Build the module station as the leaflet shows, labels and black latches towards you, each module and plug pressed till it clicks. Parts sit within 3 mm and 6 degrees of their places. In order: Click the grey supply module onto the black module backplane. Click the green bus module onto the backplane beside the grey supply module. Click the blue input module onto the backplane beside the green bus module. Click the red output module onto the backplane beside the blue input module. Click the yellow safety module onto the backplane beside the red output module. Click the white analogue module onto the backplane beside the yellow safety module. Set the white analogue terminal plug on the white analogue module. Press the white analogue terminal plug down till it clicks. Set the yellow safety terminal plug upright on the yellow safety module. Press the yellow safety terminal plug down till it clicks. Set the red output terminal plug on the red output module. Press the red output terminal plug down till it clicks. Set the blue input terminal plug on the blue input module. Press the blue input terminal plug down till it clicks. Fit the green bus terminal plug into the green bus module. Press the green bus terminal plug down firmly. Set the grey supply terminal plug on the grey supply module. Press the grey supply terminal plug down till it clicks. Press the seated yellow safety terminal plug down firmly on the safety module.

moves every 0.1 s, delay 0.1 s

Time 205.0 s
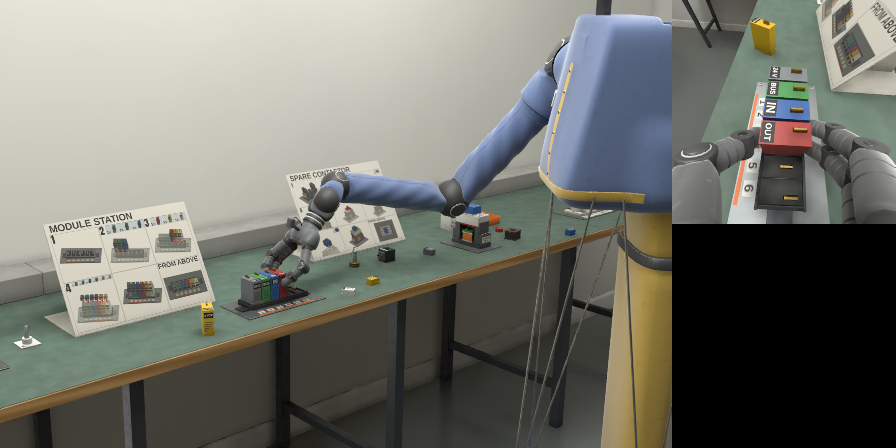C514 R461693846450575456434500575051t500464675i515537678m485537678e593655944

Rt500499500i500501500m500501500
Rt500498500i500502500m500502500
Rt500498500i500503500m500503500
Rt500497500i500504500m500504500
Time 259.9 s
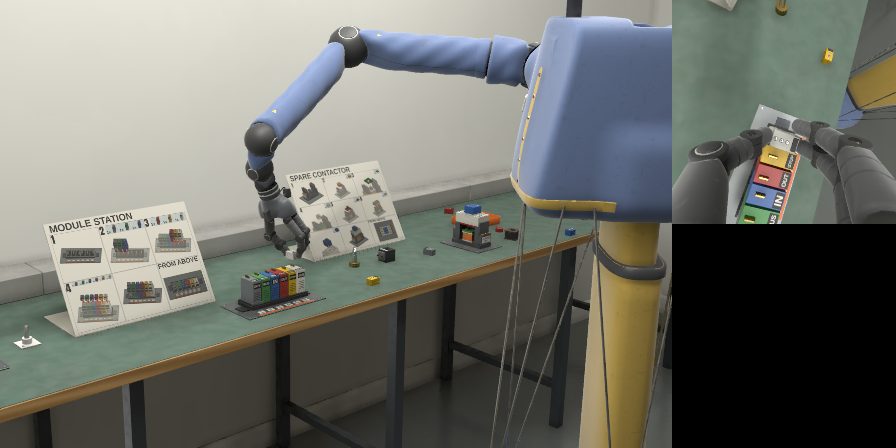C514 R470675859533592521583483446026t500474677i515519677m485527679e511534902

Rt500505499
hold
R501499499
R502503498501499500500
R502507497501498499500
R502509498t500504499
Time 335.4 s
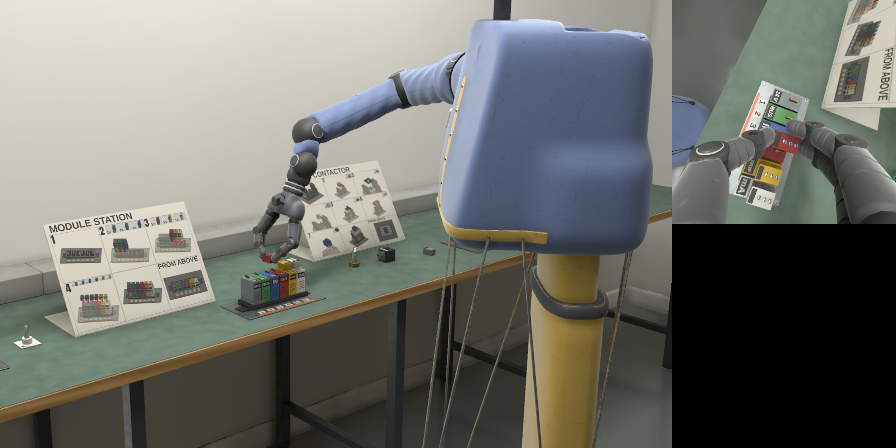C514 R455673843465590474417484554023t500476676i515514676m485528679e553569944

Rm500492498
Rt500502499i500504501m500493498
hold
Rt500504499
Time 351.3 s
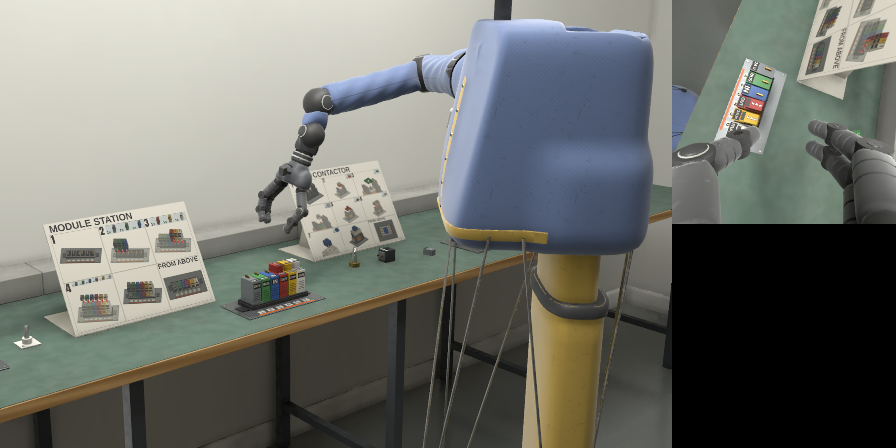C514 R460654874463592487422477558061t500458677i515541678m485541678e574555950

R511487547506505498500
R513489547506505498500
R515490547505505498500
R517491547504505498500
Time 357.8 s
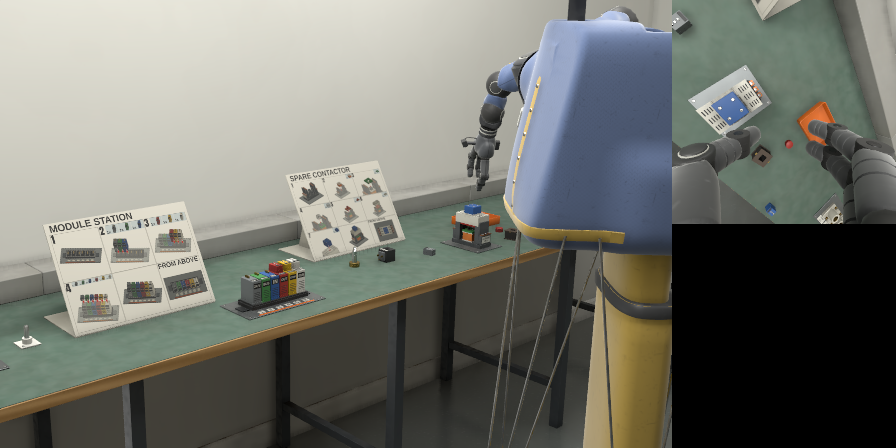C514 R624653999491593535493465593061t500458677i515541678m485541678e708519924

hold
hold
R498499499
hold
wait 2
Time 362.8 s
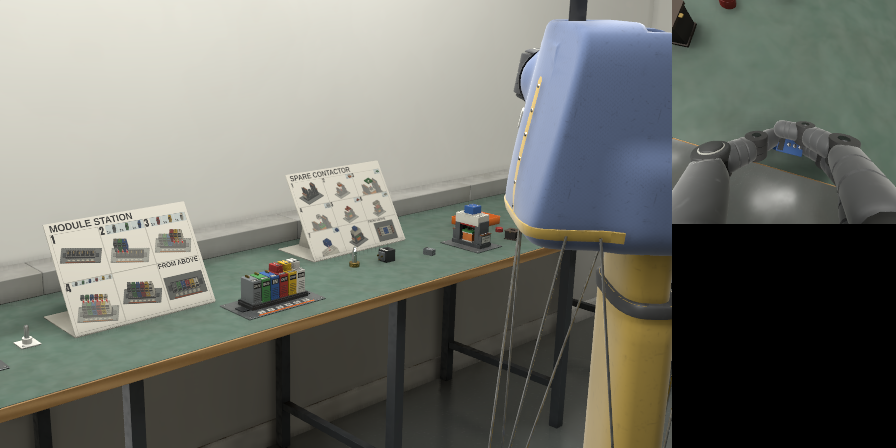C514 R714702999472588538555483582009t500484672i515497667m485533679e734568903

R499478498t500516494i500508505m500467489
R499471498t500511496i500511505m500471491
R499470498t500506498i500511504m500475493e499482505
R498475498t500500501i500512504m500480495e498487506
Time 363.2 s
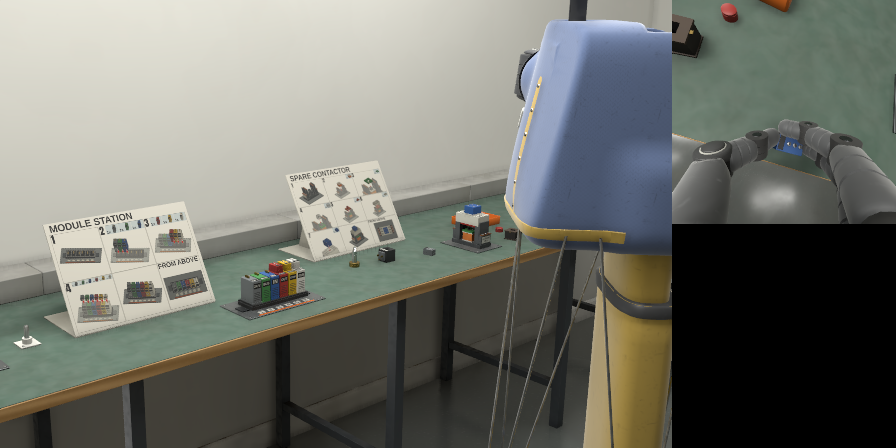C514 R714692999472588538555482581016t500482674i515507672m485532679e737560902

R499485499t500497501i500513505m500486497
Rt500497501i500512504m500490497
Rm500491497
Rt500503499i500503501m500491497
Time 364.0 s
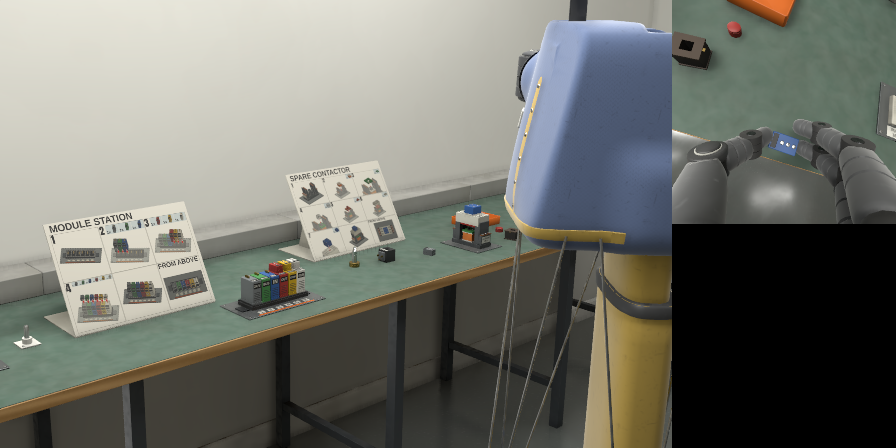C514 R712685999475589539554479582025t500475676i515519676m485526678e739552899

R471476485507496486500
R467481483508494485500t500510497m500486496e496472504
R464484482508493485500e492475509
R460486480507493485500
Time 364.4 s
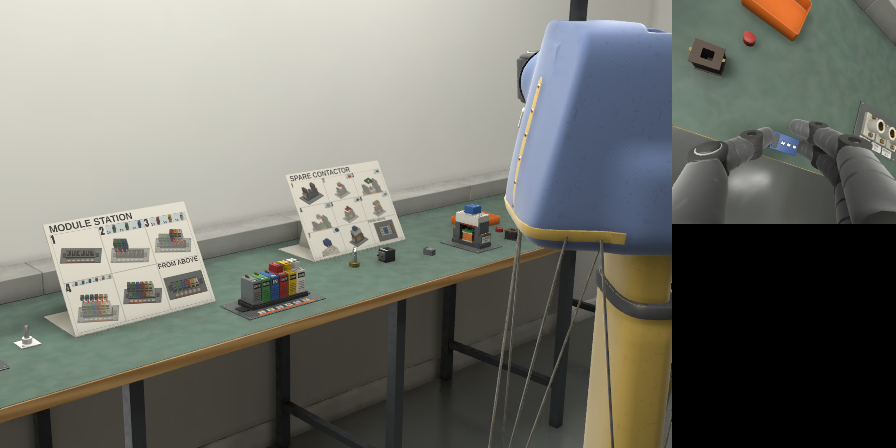C514 R698675999493587549539457582024t500476676i515516675m485526678e740538898

R457486478506492486500
R454486475505490488500
R453487474503489489500t500509497m500487496
R453488474502490491500t500510497m500486496
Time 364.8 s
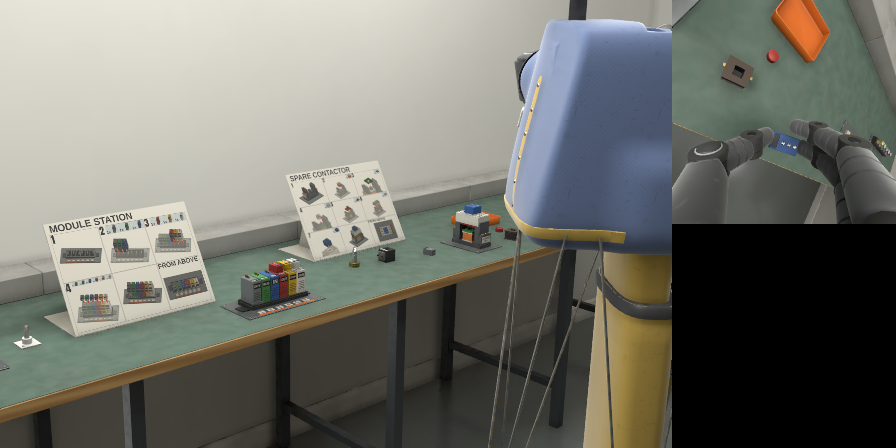C514 R679669999502583555517445582023t500476676i515516675m485527678e735528903

R453490474501490493500t500512496i500498499m500484495
R453491473499489495500t500514496i500496499m500482495
R453491473499489496500t500513496i500498499m500483495
R454492472499489496500i500498500
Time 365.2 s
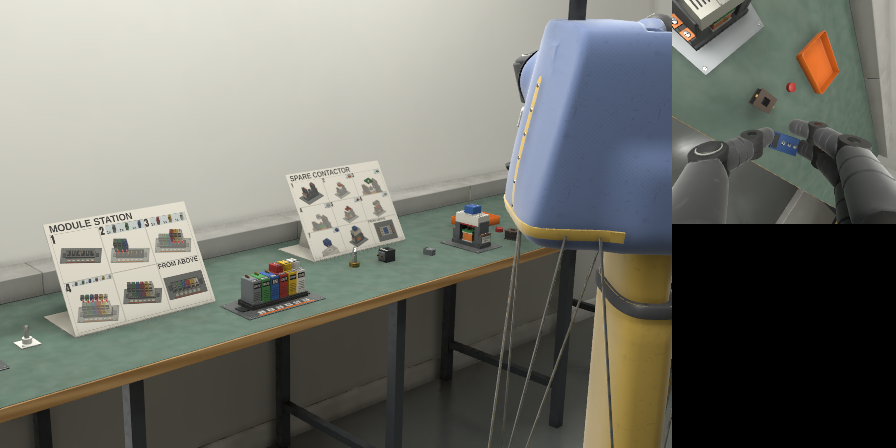C514 R661666999501583556501444583022t500477676i515514675m485527678e729522908

R454492472498489497500t500508497i500502501m500486496
R454493472498489498500t500505499i500505502m500489497
R454493472498489499500t500504499
R455493471498489499500t500503499i500505501e487502512
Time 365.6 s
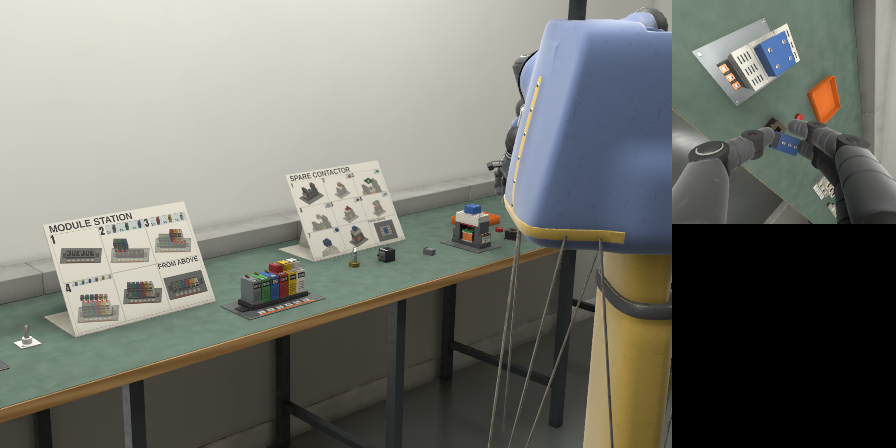C514 R641663994495584554485446583024t500476676i515516676m485527679e723519913

R455494470498490499500
R455495470498490500500m500490498
R455495471499490500500t500506498m500490497
R456495470499490500500t500508498i500498500m500490497e483506515
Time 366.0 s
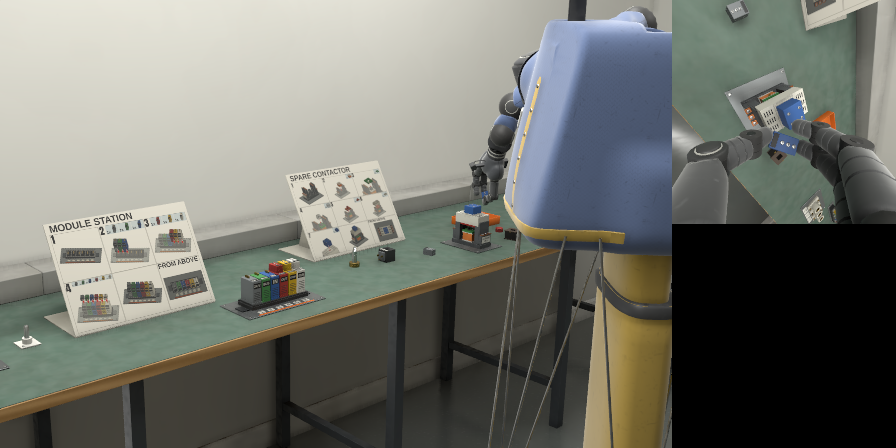C514 R621661981488585550471448581026t500474677i515520676m485526678e716519919

R455495469498490501500m500489497e485510514
R456496469498490502500t500509498
R457496469499491502500
R456496468499491502500
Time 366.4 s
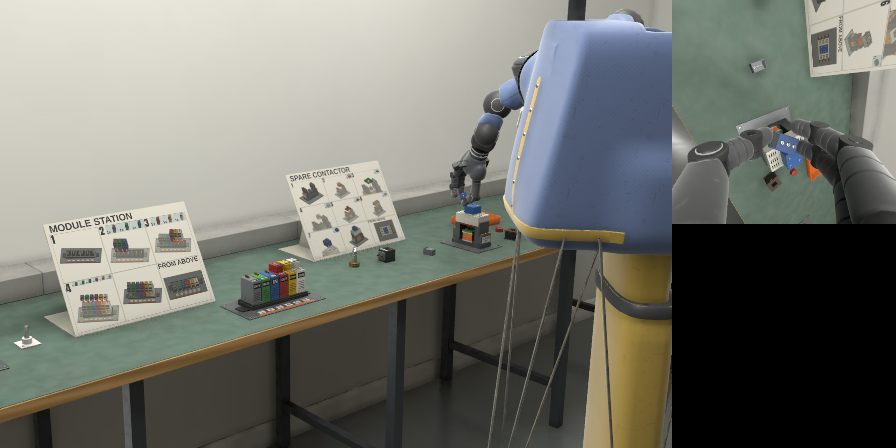C514 R601660968479586546460449577025t500475677i515518676m485526679e709522925

R456496468499491501500t500506498i500501500m500491497e478512517
R457497468499491502500t500504498i500502500
R457497467499492503500t500503499i500503501m500492498
R459497467499492502500
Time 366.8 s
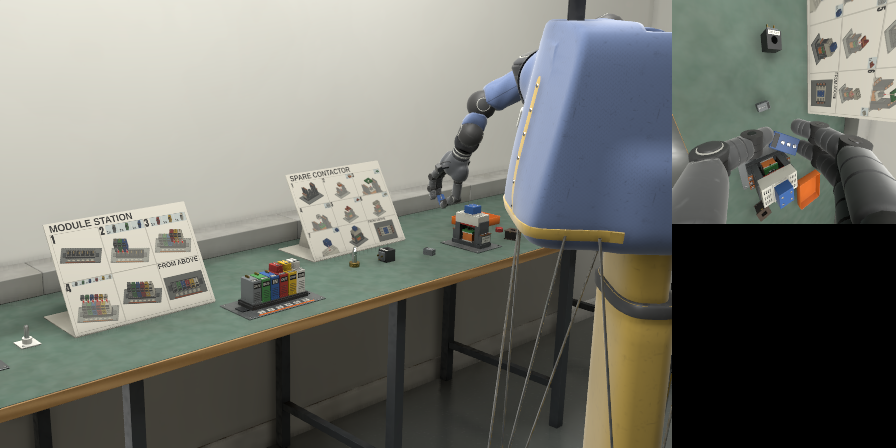C514 R579658952470586542451449571026t500474677i515519676m485526678e698526932

R459497466499492502500t500506498i500500501m500491497e473512516
R458498466499492503500t500507497i500499499m500490497e474515515
R459498466499492503500t500508498i500498499e472516515
R459498466498493503500t500507498
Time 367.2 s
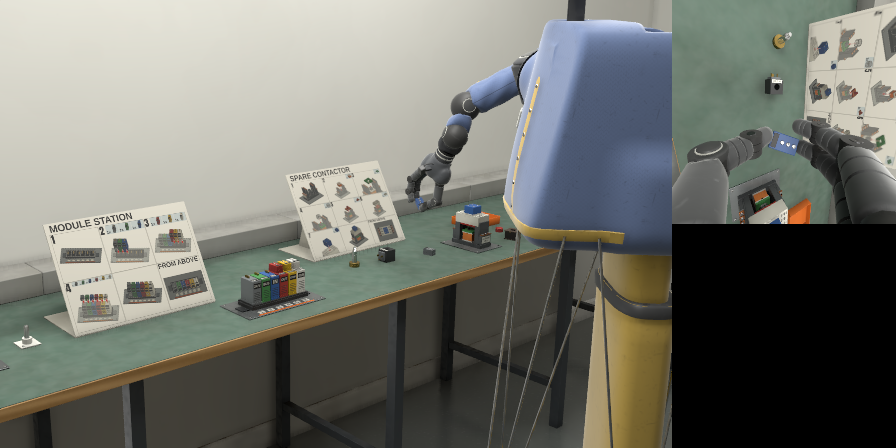C514 R563658940463585537446448566026t500474676i515519677m485526678e685532940

R459498466498493504500t500508498i500499500m500489497
R460498465499493504500
R460498465499493503500
R460498464498493503500e463516513
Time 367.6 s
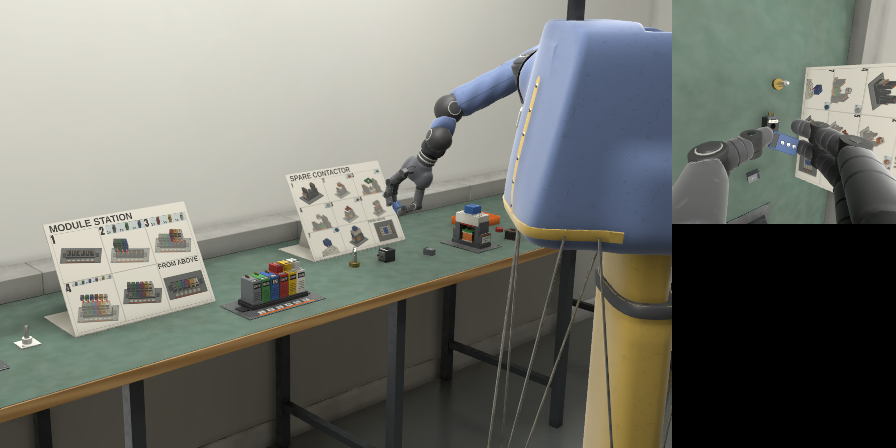C514 R545658925456584531441446561025t500475677i515518676m485526678e669537946

R461499464498494504500t500507498e464516511
R462499464498494504500m500490497e462515510
R463499464498494503500t500506498i500501500e460514509
R462499463498495503500e458512506
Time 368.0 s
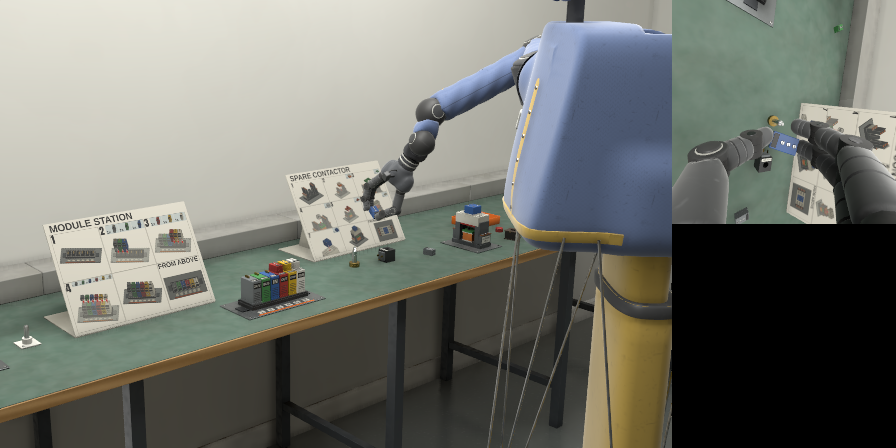C514 R524658908448582523438445556025t500475677i515518676m485526678e650545950

R462499463498495503500e456511505
R462500463498495503500t500508498i500499500m500489497e456511503
R464502463498496502500t500511497i500497499m500487496e456515501
R462499463497496503500t500509498i500498500m500488497e455512499
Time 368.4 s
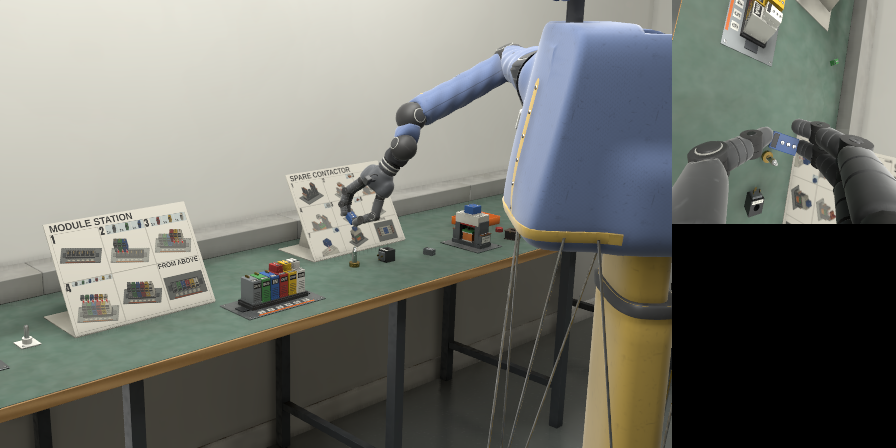C514 R507659892444581517436444554025t500475677i515518676m485526678e628551952

R463501462497496502500t500506498i500501500m500490497
R460501459496495502500
R462502460496496501500t500504499i500503501m500491498
R464502462495496500500t500505498i500501500m500490497
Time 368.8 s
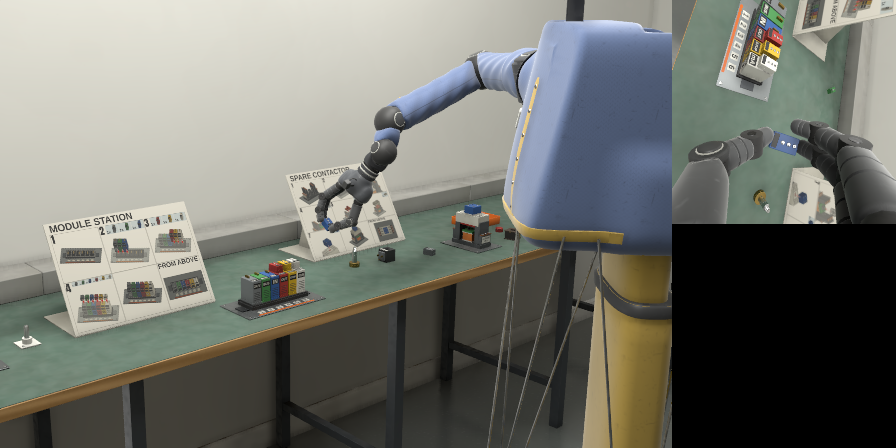C514 R490661875441580509434446553026t500475677i515519676m485526679e606556950

R464502462494496499500i500501500m500491497
R464503462493496498500t500506498m500490497
R464504462492496496500t500507498i500499500
R464505463490496494500t500509498i500498500m500489497
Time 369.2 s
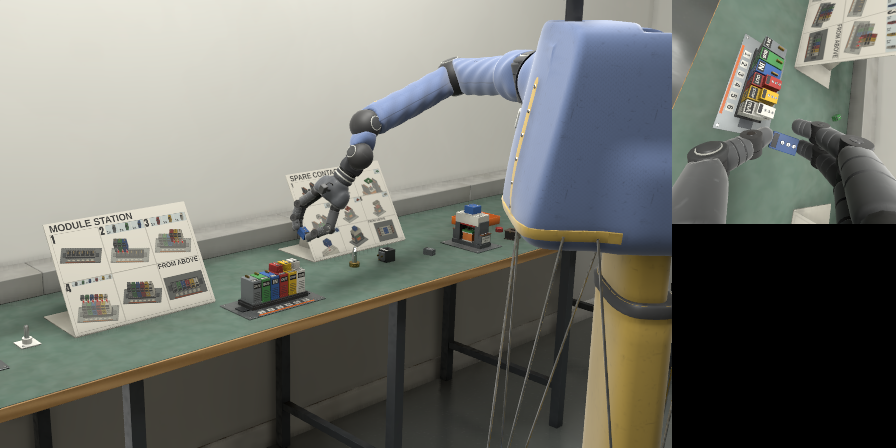C514 R475663861443582499430453554026t500474677i515519676m485526678e586560944

R465507463488496492500t500512496i500496499m500487496
R467509466487496490500t500513496i500495499m500485496e462505483
R471511470487496490500
R479515478490497492500
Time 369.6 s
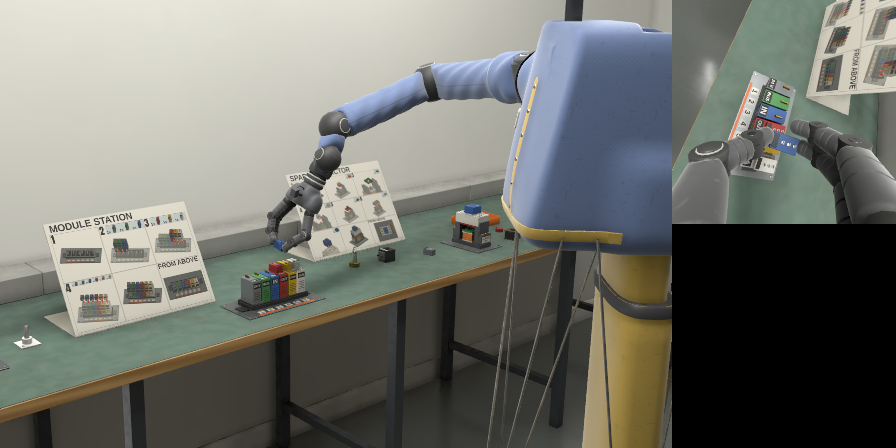C514 R459667845455587481422473556023t500476676i515515676m485527679e568563937

R489518487494498495500t500510497i500500499m500486496
R497510495t500506498i500503501m500488497
R501502498t500503499i500505501m500490497
Rt500502499i500506502m500492497
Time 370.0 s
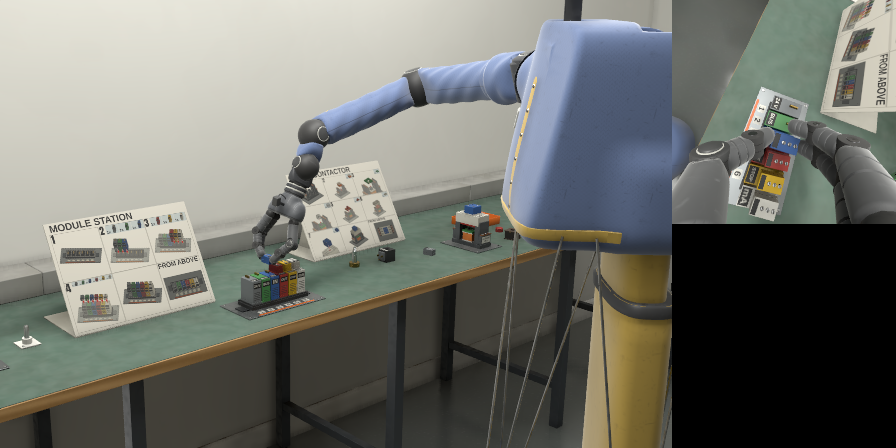C514 R455673841462588473419482556024t500476677i515516676m485527679e564566934

Rt500502500i500505502m500492498
Rt500503499i500503501m500492498
R501499499t500506499i500499500m500490498
Rt500507498m500491498
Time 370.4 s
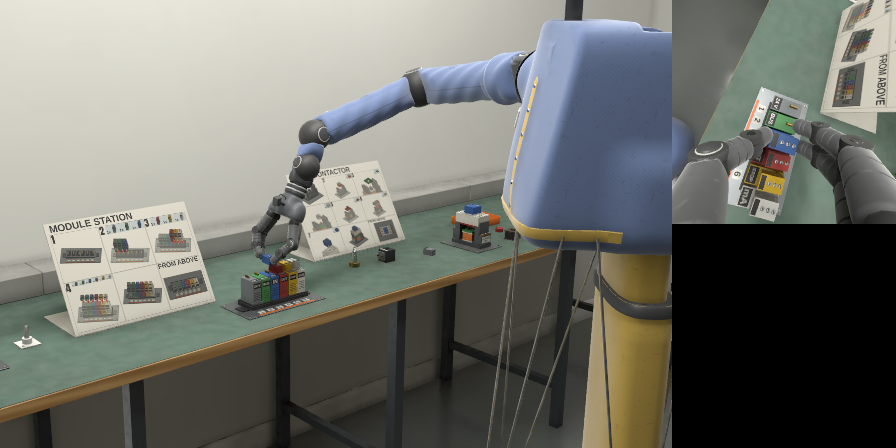C514 R454673840462588473419482556027t500474677i515521677m485526679e564566934

Ri500499500
Rt500505498m500492498
Ri500501500m500493498
Rt500504499i500502500
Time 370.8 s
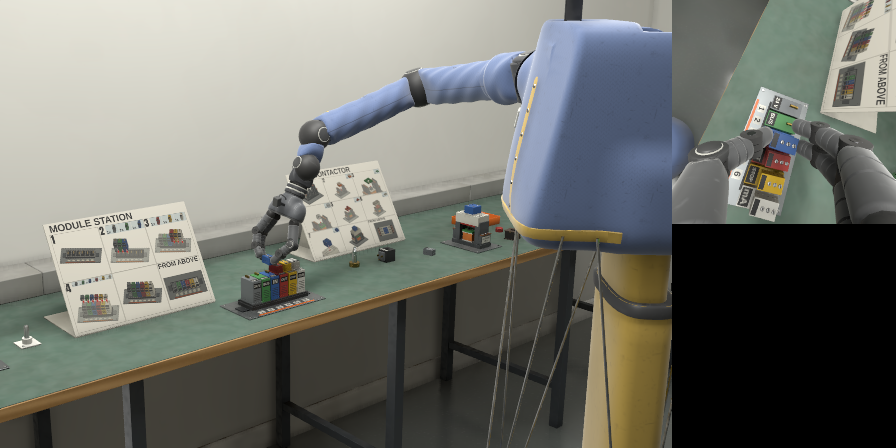C514 R455673841462588473419482556026t500474677i515519677m485526679e564566934

hold
R502498499m500492498
Rt500506499i500499500
Rt500506498m500491497
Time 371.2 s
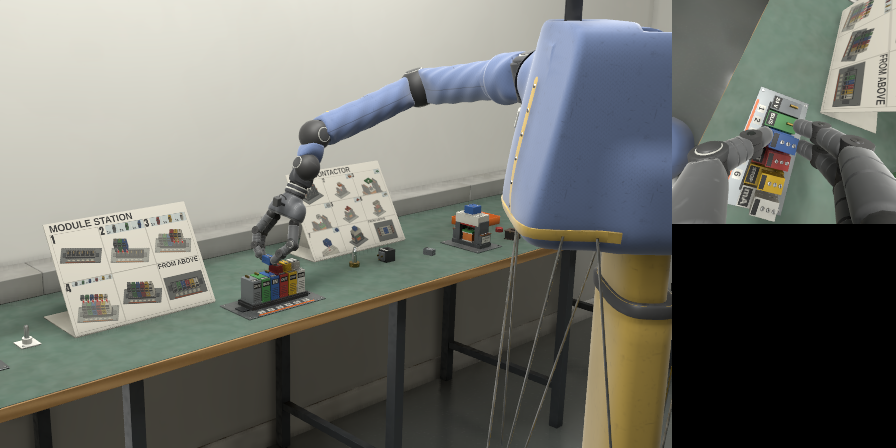C514 R455673841462588473419482556027t500474677i515521677m485526679e564566934

hold
Rm500492498
Rt500504499
R500500499499499499500t500505499
R497501500498499498500
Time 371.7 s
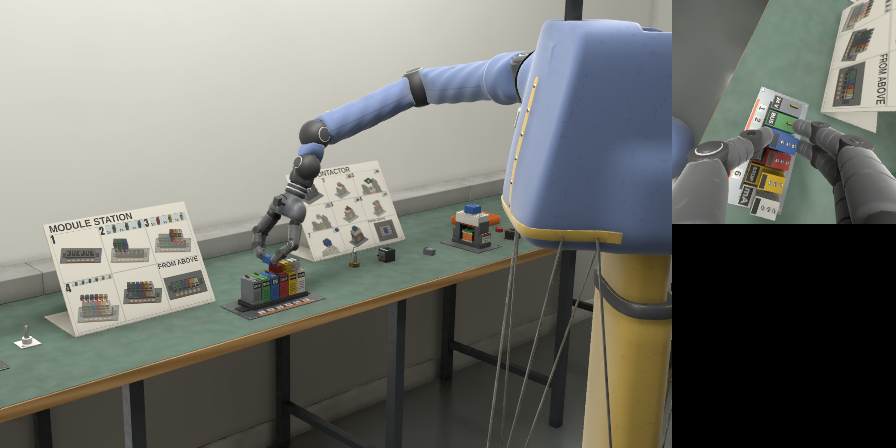C514 R455674841462588472419483556027t500474677i515520677m485526679e564566934

R496504501
R498507500499500499500i500501500
R499508500t500504499
R500508499m500493498
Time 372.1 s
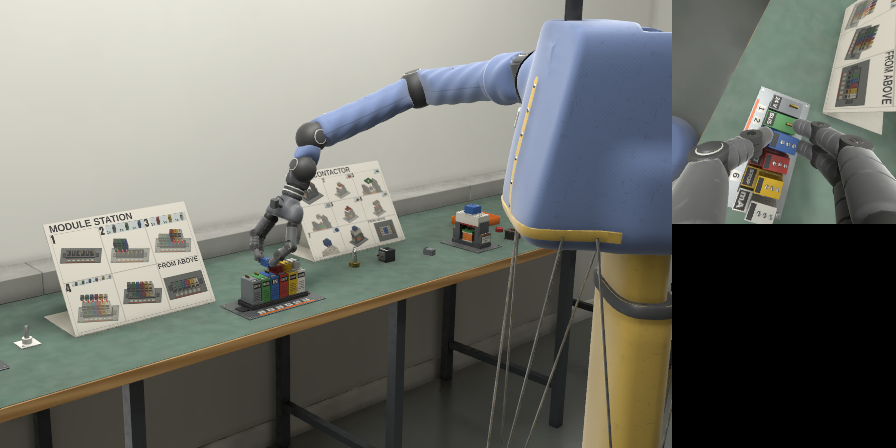C514 R453676841464588470418486556027t500474677i515520677m485526679e563568933

R502507499
R502505499
R501502499
hold
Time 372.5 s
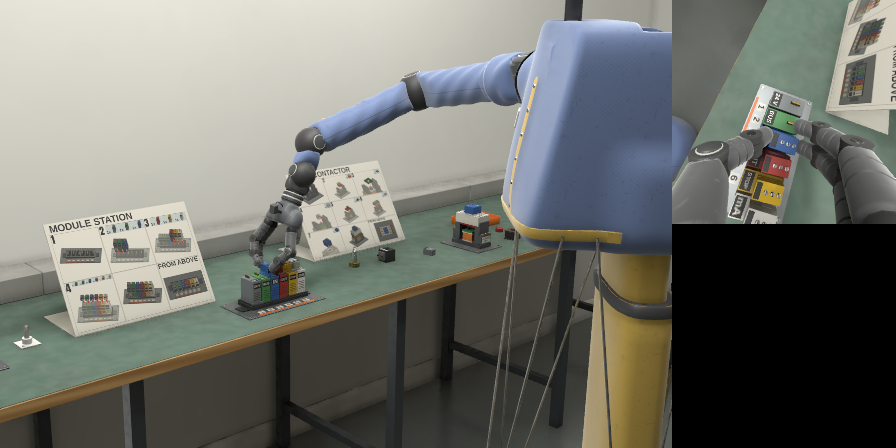C514 R453680841464588470418486556027t500474677i515521677m485526679e563569933

hold
hold
R501499499t500509497i500497499m500489497
Rt500516494i500491497m500484495
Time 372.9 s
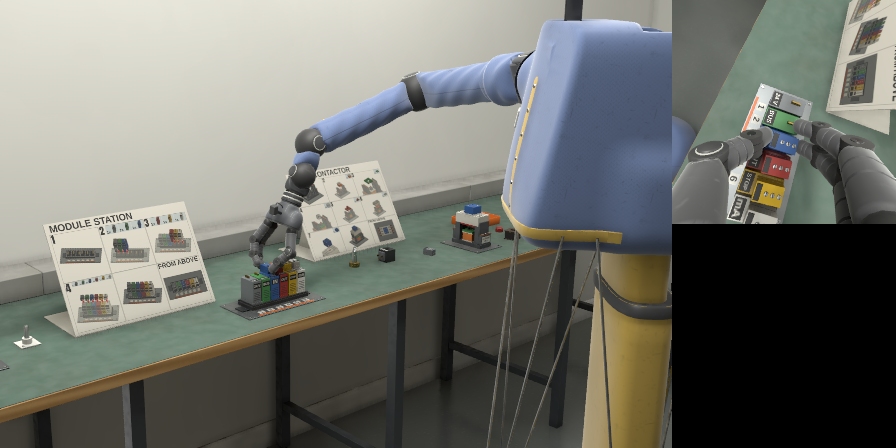C514 R453680841464588470418486556027t500474677i515521677m485526679e563569933

R502499498t500522491i500487495m500479492
R502500498e499498500
Rt500519493i500494498m500476492
R501500498t500517494
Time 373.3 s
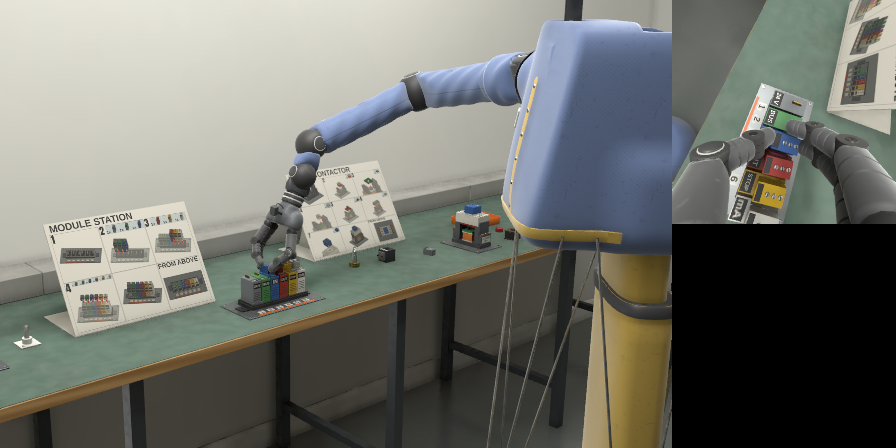C514 R454681841464588470418485556018t500478676i515509673m485528679e563569933

R503502498
R503503498
R503505498t500518492i500498499m500472490
R504507498t500522490i500495498m500468488
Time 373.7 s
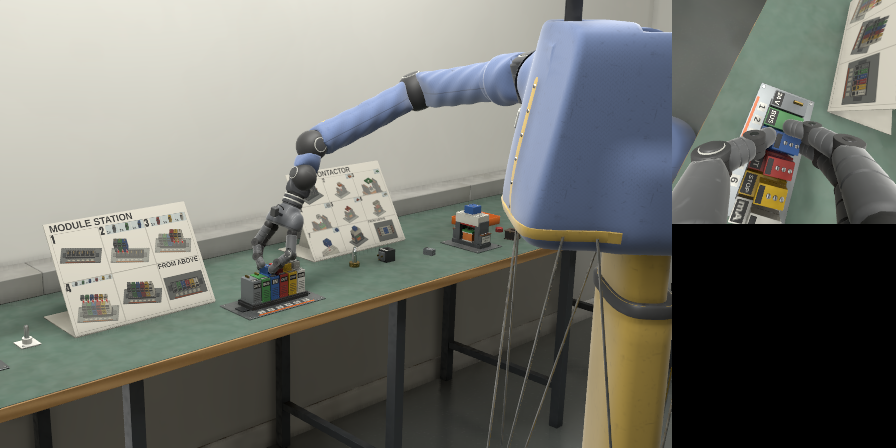C514 R454681840463588470418485556017t500479675i515507673m485529679e563569933

R504507498t500526488i500492497m500464486
R503506498t500528486i500491496m500460484
R502503499t500531484i500491495m500456481
R502501499t500525488i500494497m500464487
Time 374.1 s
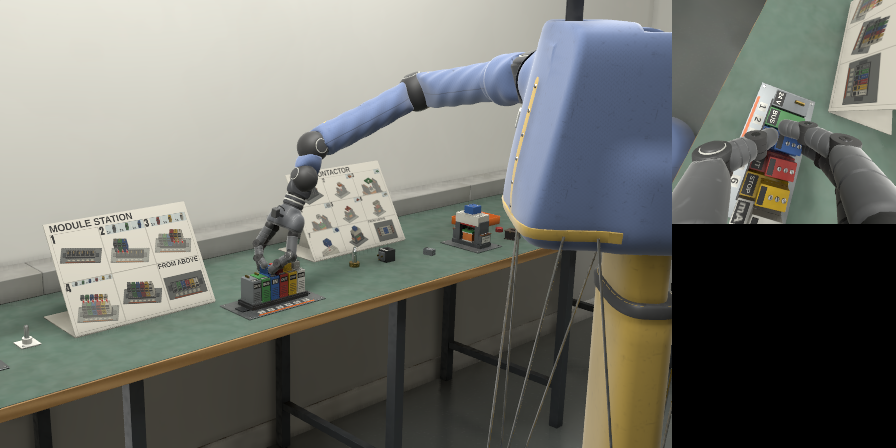C514 R454681840463588471418485556010t500482674i515498668m485531679e563569933

R502500499t500508497i500501501m500487497
Rt500499500i500506503m500500501
Rt500497500i500508503m500501500
Rt500496500i500508502m500502500
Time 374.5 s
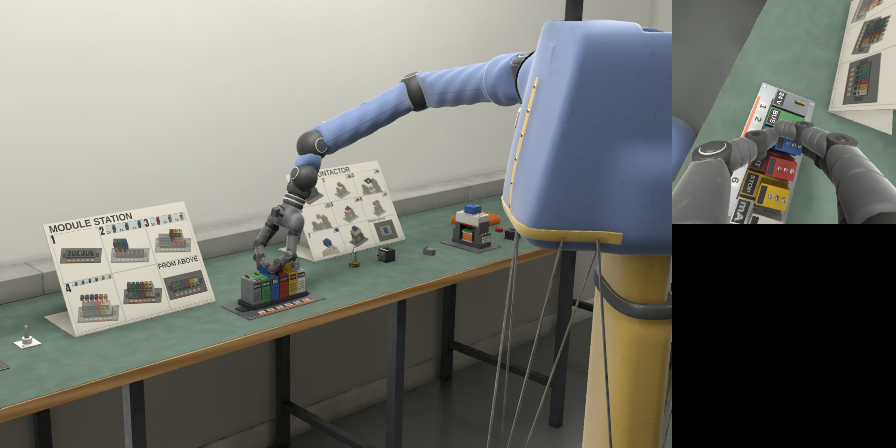C514 R454682840464588470418485556015t500480674i515501670m485533680e563569933

Rt500496500i500507501m500503499
Rt500485501i500524505m500510498
Rt500475502i500531506m500513498
Rt500473502i500528506m500508499
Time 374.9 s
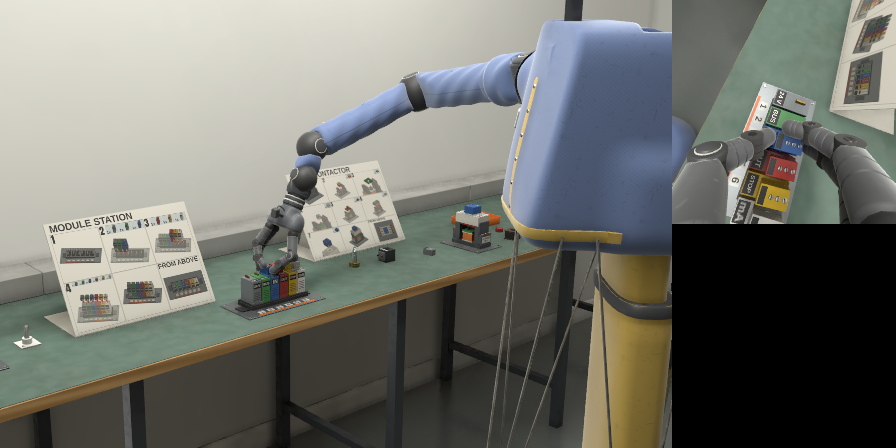C514 R454681840464588470418485556039t500470674i515522675m485541678e563569933

R502500498500499500500t500476502i500518503m500501500
Rt500496501m500496500
R500498499t500505501i500504501
Rt500508500
